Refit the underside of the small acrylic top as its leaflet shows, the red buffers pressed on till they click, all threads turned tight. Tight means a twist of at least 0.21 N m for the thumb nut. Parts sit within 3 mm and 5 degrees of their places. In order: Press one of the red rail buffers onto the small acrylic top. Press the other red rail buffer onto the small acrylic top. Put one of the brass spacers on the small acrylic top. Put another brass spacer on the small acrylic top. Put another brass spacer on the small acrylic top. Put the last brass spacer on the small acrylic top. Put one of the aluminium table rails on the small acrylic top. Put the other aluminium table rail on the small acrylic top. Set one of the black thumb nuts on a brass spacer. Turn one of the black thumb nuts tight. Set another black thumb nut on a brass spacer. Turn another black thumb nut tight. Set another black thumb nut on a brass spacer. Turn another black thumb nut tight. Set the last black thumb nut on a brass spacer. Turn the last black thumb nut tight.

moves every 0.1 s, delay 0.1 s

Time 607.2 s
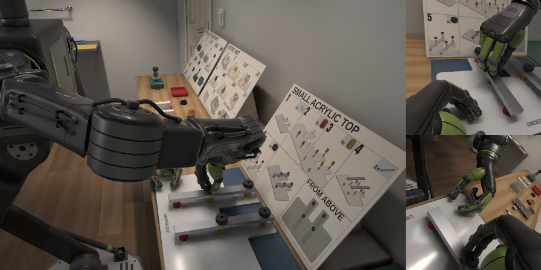C528 R504620405500600499450501587019t516531624i523563625m506566626r490540561l479540555e473546335 L474626420516570431402501479020t515471624i524436625m506436626r490460567l479461560e391621500

R501498500500543500500t501520493i499491497m499486494l500500498e483480482
R501498500500537500500r500501498
R501498500500530500500t501519494i499492498l500501499
R501498500500526499500
R501498500500525499500t501517494m500487495r499501499l500501499e496494497 Lm499497501
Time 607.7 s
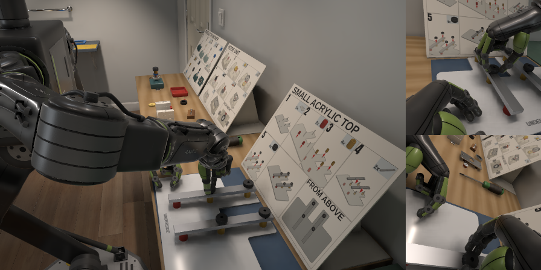C528 R503620406499600500523500597019t516531624i524563625m506566626r491541558l479540552e465538325 L474626420516570430402501479020t515471624i524436625m507435626r490460567l479461560e391622500

R501499500500525500500e494507493
R501499499499527500500t500516495i499493498r499501499l500501499
R501498499499529500500i499494498m499488495r500501499
R501498499500530500500t500515495
R501499499500536500500r500501499
